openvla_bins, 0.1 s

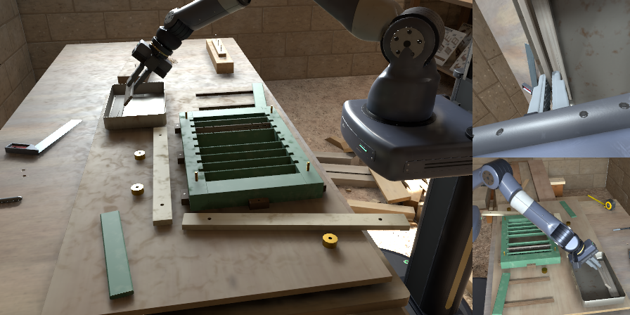R -307 -218 1238, -65 72 25, 74 52 44, 7. Base. Camera 520, 0 -88 -48

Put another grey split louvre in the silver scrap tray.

128 137 133 128 128 128 0 128 128 128
